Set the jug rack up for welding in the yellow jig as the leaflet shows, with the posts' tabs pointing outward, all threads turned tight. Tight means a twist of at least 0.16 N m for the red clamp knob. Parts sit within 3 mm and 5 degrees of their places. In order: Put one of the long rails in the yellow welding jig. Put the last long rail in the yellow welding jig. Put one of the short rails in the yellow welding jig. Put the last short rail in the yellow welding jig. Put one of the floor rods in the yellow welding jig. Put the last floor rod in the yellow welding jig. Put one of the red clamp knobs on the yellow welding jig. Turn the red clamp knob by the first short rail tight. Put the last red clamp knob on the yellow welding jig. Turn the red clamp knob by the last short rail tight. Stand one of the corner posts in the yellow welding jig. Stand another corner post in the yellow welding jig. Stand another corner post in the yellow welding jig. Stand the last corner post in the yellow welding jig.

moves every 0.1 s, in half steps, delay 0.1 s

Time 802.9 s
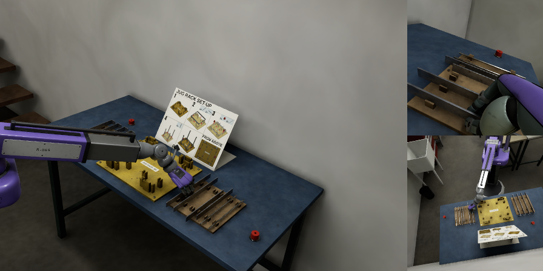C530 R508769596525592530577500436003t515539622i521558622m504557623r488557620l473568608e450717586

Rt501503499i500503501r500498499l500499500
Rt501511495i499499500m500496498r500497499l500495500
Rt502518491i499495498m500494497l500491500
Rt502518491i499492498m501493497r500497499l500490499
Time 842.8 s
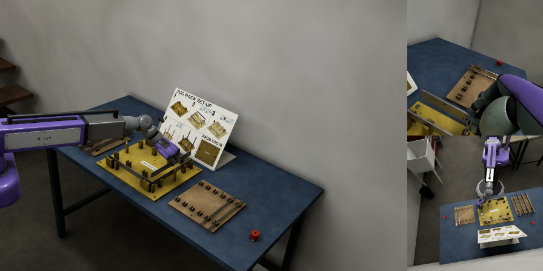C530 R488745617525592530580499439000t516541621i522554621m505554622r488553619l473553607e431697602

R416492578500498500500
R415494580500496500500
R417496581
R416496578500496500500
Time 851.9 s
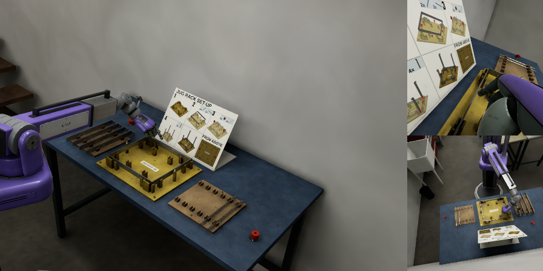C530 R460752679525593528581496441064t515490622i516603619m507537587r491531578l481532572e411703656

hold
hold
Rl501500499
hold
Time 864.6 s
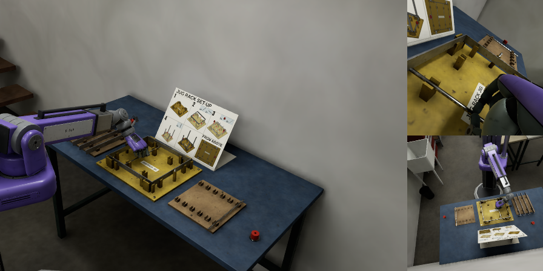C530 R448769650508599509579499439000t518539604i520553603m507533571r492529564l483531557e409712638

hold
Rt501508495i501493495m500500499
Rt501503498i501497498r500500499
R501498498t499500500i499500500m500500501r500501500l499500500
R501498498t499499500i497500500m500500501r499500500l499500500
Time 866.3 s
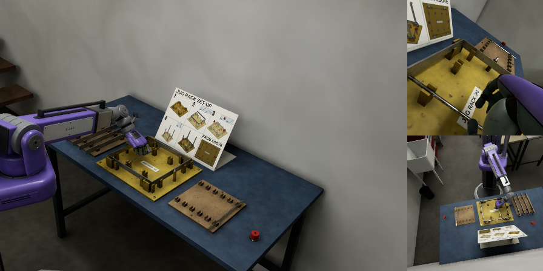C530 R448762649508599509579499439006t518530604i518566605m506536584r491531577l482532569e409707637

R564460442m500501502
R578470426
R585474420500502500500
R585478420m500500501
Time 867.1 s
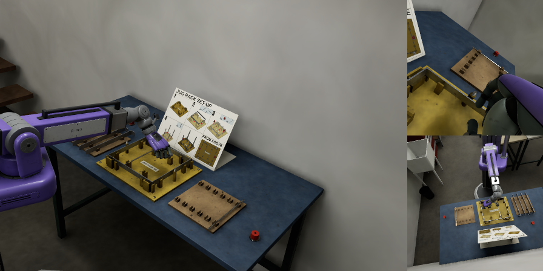C530 R477750624506599508578500438007t518529604i518566605m506536587r491531578l481533570e432697616

R588496419
R590502420500502500500
R590506420
R589510422498502499500
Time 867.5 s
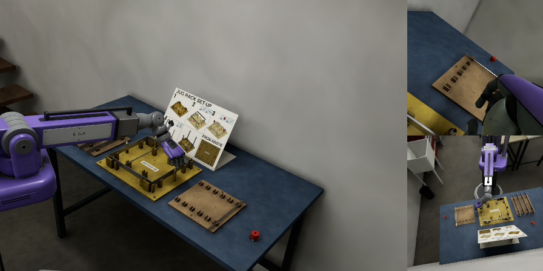C530 R495750608506599508578501438007t518529604i518566605m506536587r491531578l481533570e447696604

R589516422
R589520422
R588522424498500499500
R588522424
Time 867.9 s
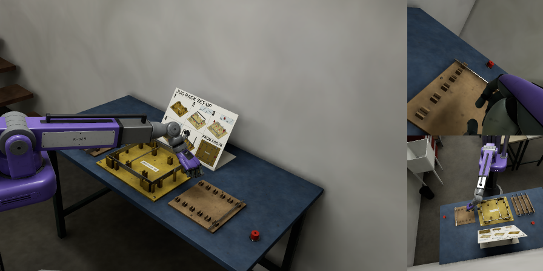C530 R512752593506600508578501437007t518529604i518566605m506536587r491531578l481533570e463699593

R587522426498502499500
R588522424
R588524424
R585524425498500499500
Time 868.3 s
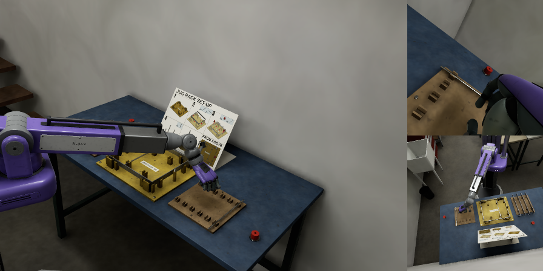C530 R530757578505600507577500437007t518529604i518566605m506536587r491531578l481533570e480703581

R581526429
R566530442
R544534461500502500500
R523526480
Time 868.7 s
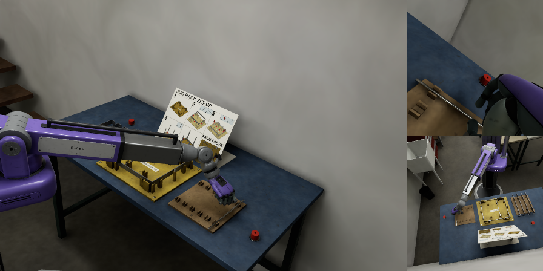C530 R546762564505600506578500437007t518529604i518566605m506536587r491531578l481533570e495707570

R509512491
hold
hold
hold
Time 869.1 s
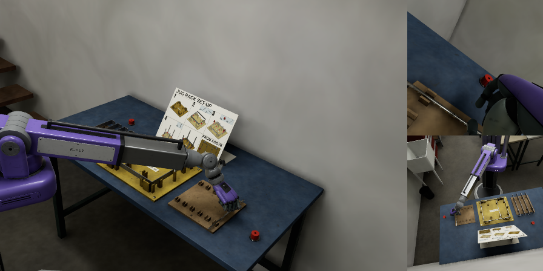C530 R549766562505600506577500436007t518529604i518566605m506536587r491531578l481533570e499711568

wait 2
R497498501
hold
R497498501
hold
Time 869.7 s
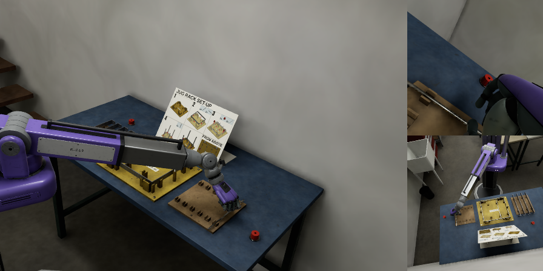C530 R549766562505600506577500436007t518529604i518566605m506536587r491531578l481533570e498711569

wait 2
R498518499500498500500
R498536499t500502500i500498500
R498546499t500505500i501495499
R500542500
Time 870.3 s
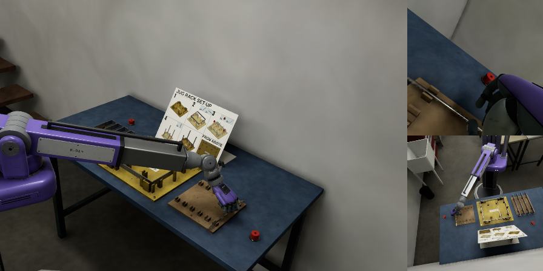C530 R549769562505600506578500437007t518530604i518566605m506536587r491531578l481533570e498714569

R500526500i501495499
Ri500495499
Rt500501500i500495499
Rt500502500i501495499
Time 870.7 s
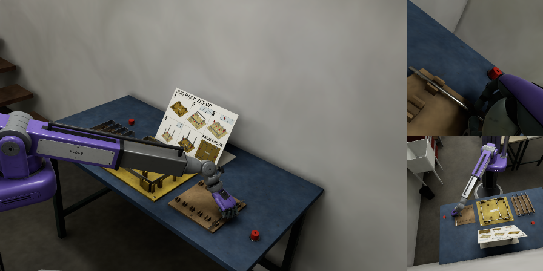C530 R549775562505600506578500437000t518534604i519560604m506536587r491531578l481533570e499719569

Rt500503500i501495499
Rt500504500i501496499
Rt500504500i500497499
Rt500501498l501500500
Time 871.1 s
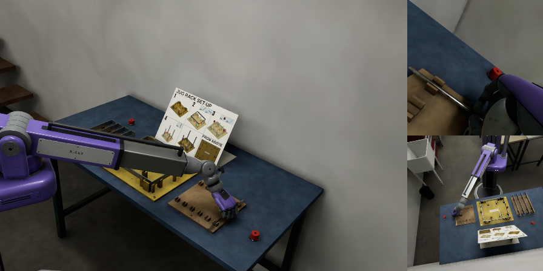C530 R549775562505600506578500437000t518537605i520555603m506536587r491531578l481533570e499719569

Rt501504496i501495496m500499497r500499497l501499498
Rt501508494i502492494m500498496r500499496l502499496
Rt501507496i502493495m500498496r500499496
Ri501495497m500498496r500499496l502499496
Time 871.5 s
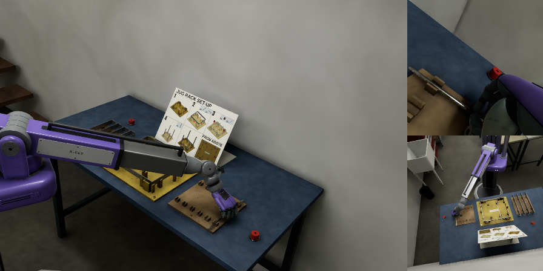C530 R549775562505600506577500437000t518538603i520553602m506535585r491531577l482532568e499719569

R498496499i501494497m500498496r500499496l501499496
R498492499t500507497m500499496r500499496l501499496
R498490499t500508496i501492495m500499496r500499496l501500497
R498486499t501509495m500499496r500499496l501500497
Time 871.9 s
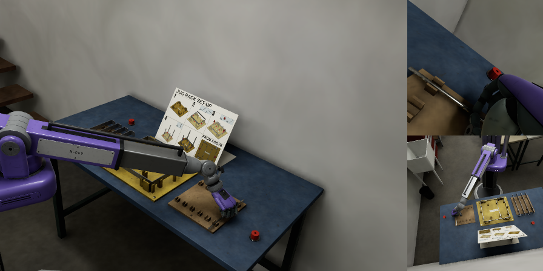C530 R549775562505600506577500437000t518539604i520553603m506533580r492529572l483531563e499718569

R498482499i502491493m501499496r500499496l501500497
R497470501t501510494m501499496r500499496l500500497
R494452504m500499496r500499496
R477444516
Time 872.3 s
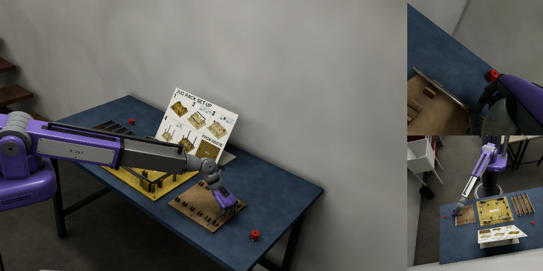C530 R549771562505600506577500437000t518539604i520553603m507532575r492528568l484531559e498715569

R452450537m500500497r500500497l500500499
R428460559
R415466569
R411468573m500501498r500501498
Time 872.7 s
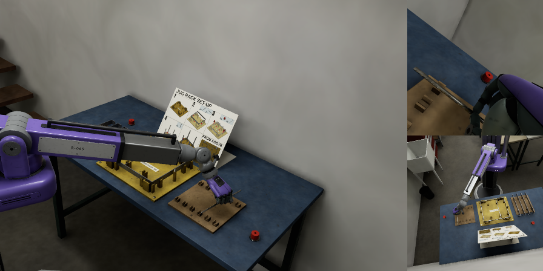C530 R540762569505600506577500437000t518539604i520553603m507532572r492528566l483531557e490707574

R408472574499498502500
R410474575
R410474575
R408474574
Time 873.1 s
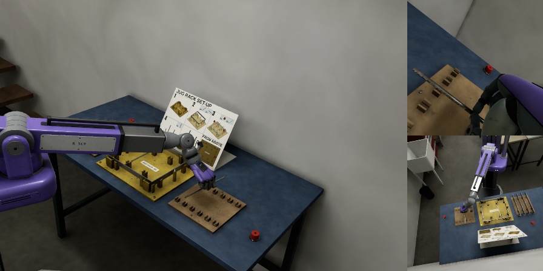C530 R523756584505600505578500437000t518539604i520553603m507533570r492529565l483531557e473702586

R408474576
R408474576
R409476577
R410484575
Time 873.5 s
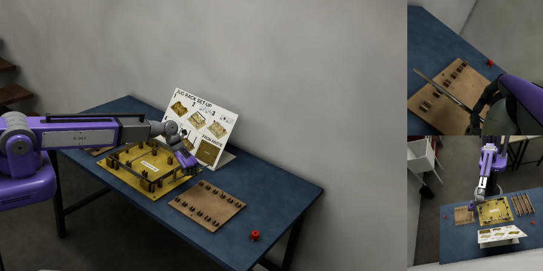C530 R505751599505600505578499437000t518539604i520553603m507533570r492529565l483531557e457698598

R411492578
R411502578500498500500
R412512581
R417522579
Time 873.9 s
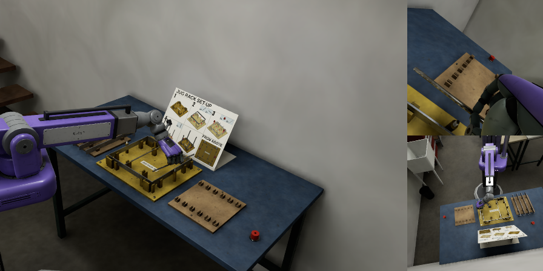C530 R487750614505600505578499438000t518539604i520553603m507533570r492529565l483531557e441696610

R423530577
R438534562
R458536542
R477530522501498503500
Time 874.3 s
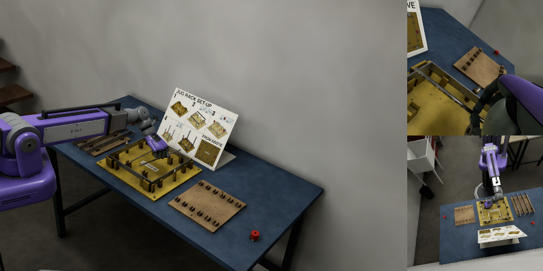C530 R472755629506600505578499438000t518539604i520553603m507533570r492529565l483531557e429701622

hold
R497504501
hold
hold
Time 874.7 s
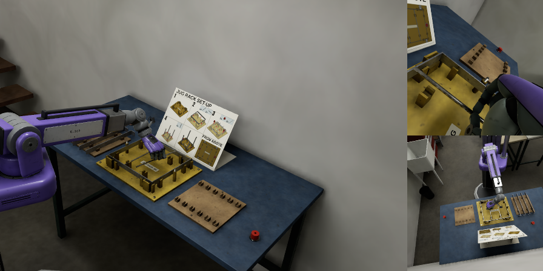C530 R469759632505600505579500439000t518539604i520553603m507533570r492529565l483531557e427704625

hold
hold
R502498496
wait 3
R500500496503498499500
R500504496506496496500
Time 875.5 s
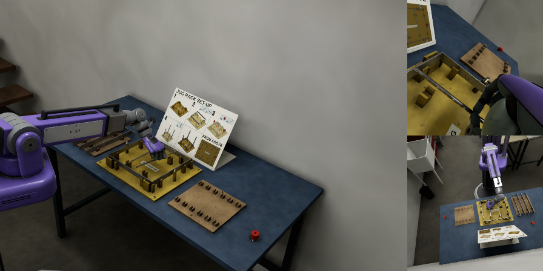C530 R469759632504600505579500439000t518539604i520553603m507533570r492529565l483531557e427704625

R500508496506494496500
R502510496506494496500
R502510496
R502510496
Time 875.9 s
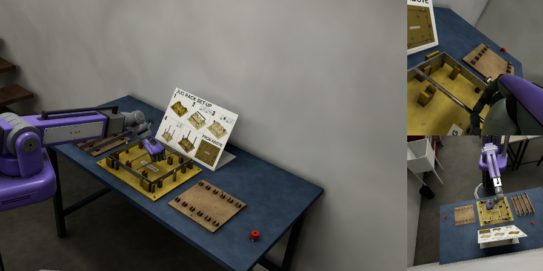C530 R469761632506599509581500441000t518539604i520553603m507533570r492529565l483531557e426706622

R499510497
R499510497
R499510497
R501510498
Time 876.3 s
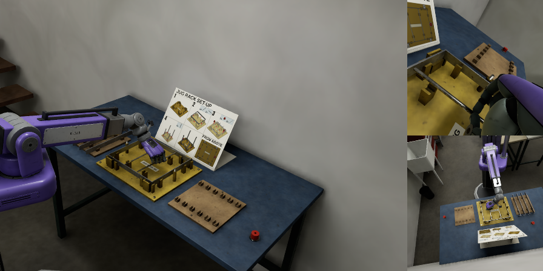C530 R469764632507599510581500442000t518539604i520553603m507533570r492529565l483531557e425708622

R501510498
R501510498
R499510497
R499510497
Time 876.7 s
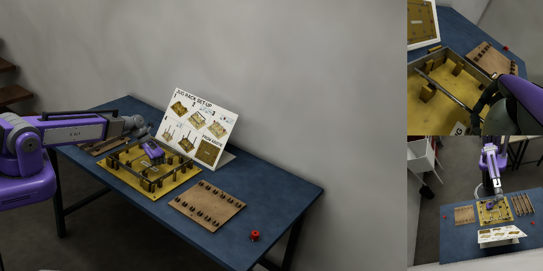C530 R469766632507599510581500442000t518539604i520553603m507533570r492529565l483531557e426710622

R499510497
R499512497
R501508498
hold
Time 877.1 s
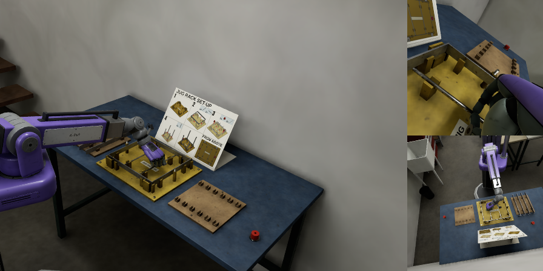C530 R469769632507599510581500442000t518539604i520553603m507533570r492529565l483531557e426712622

hold
Rt500507496i501493495
Rt500502499i500498499
Rt500499500i500501500r500501500
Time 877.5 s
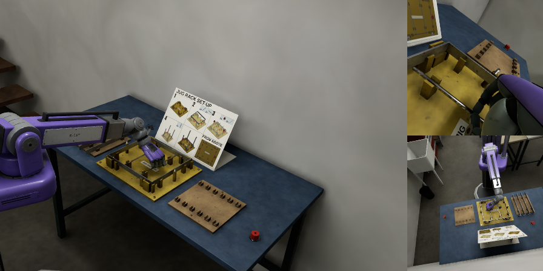C530 R469769632507599510581500442000t518539604i520553603m507533570r492529565l483531557e426712622

R499498497r500500499
Rt500499500r500499500
Rt500498500i500501501r500499500
Rt500496501i499503501
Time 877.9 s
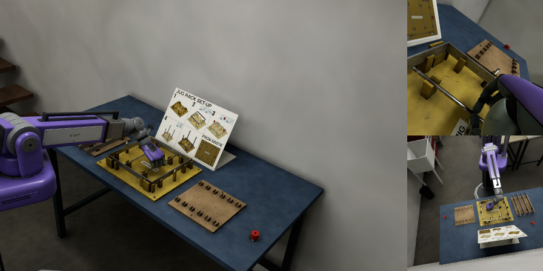C530 R469769632507599510581500442000t518538604i520554603m507533570r492529565l483531557e426712622

Rt499492500i498509502m500500505r500500503l500500502
Rt499492500i497511502m500501510r499501506l500500505
R501498498t499496499i498508501m499501511l500501510
Rm499501506r499503507l499501507
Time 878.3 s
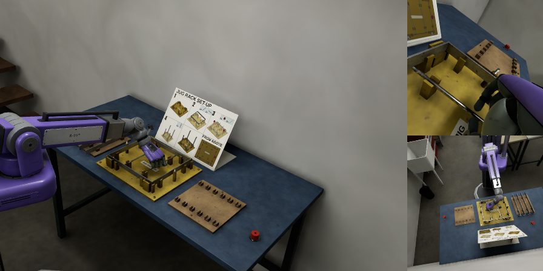C530 R469769632507599510581500442001t518531604i518561605m507533574r492528568l483530559e426712622

R501482498t500502500m500501503r500502506l500501504
R499454497m500501503r500502504l500501502
R506432487500498500500m500501503r500501503l500501505
R518426471498494499500m500501503
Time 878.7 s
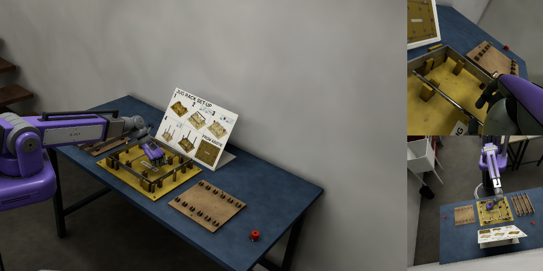C530 R469765632507599510581500442004t517531604i518565605m507534581r492531576l482531566e426709622

R537434449498488499500i500499500m500501503
R557446429497484501500m500501503
R573462415497482501500m500501503
R583478411496482500500m500501502
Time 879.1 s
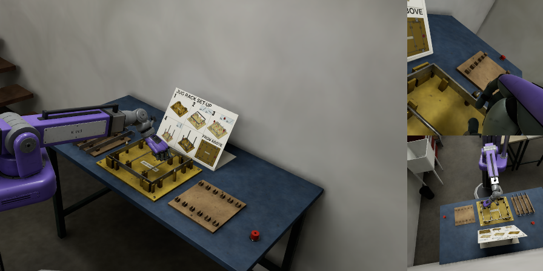C530 R476752623506599509585500448004t517531604i518565605m507535585r492532578l482532570e430698613

R587492412496482500500
R590502414497482501500
R592508415497482501500
R593510417496482498500
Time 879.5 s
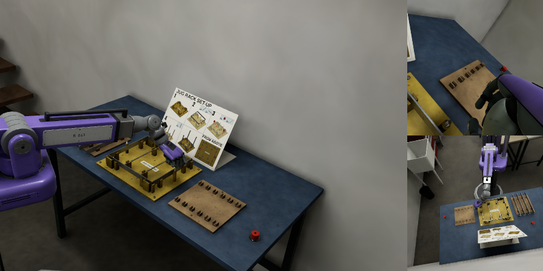C530 R493750606503600507591500459004t517531604i518564605m507536587r492532578l482532570e444696597

R592512419496482498500
R592514419498482499500
R593514417497482501500
R591512418496482500500
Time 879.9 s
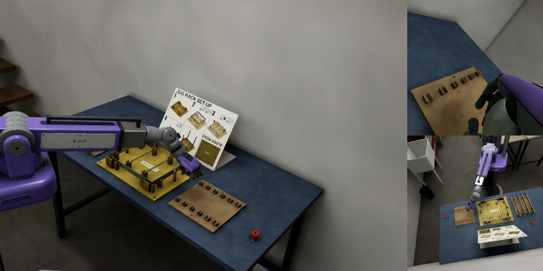C530 R511752590502600506596500471004t517531604i518564605m507536587r492532578l482532570e460698582

R591512418496484498500
R592514421496484498500
R592514421498482499500
R592514419498482499500
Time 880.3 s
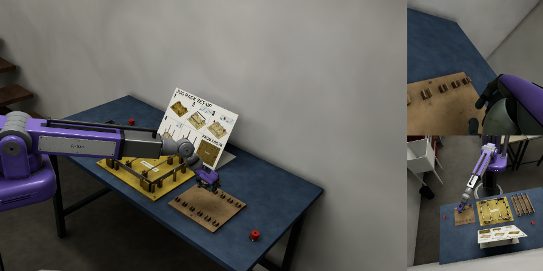C530 R529755574501600503598500483004t517531604i518564605m507536587r492532578l482532570e477700568

R591512418496482498500
R586512423496484498500
R575510433496486498500
R558508445498488499500
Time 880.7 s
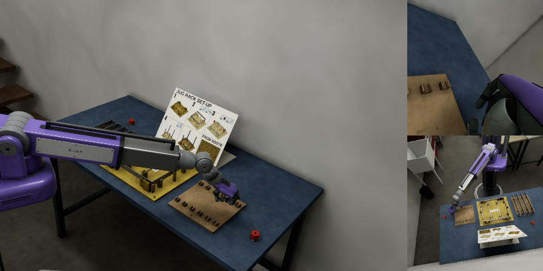C530 R548758559500600502600500495004t517531604i518564605m507536587r492532578l482532570e495703553

R536504464498492499500
R516500483
hold
hold
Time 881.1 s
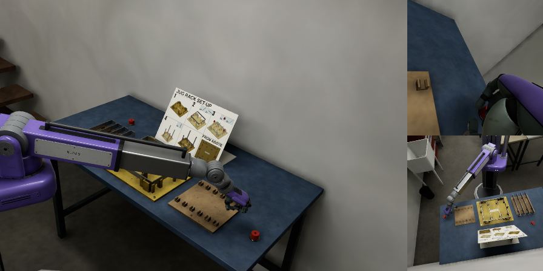C530 R556759551500600500600500501004t517531604i518564605m507536587r492532578l482532570e504705545

hold
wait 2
R497498501
hold
R497498501
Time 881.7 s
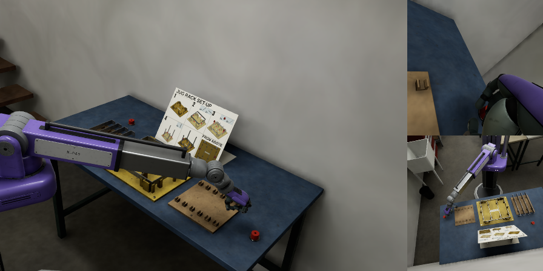C530 R556759551500600500600500501004t517531604i518564605m507536587r492532578l482532570e504705545

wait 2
Rt500499501i500502502m499501501
Rt501493507i499510510m499505511r499501503l500501502
Rt503479516i498523515m498522527r498507523l498505515
Rt500468517i501532512m497552535r495534542l494524531
